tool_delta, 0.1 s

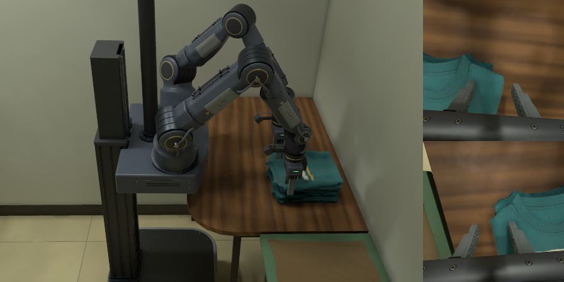R 301 1069 1292, 0 100 0, -2 0 100, 48. L 281 1069 1499, 0 100 0, -3 0 100, 60. Base. Camera 1163, 2 57 82, 100 -3 0

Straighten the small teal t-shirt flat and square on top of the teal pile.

R500500501 L500500501 B500500500
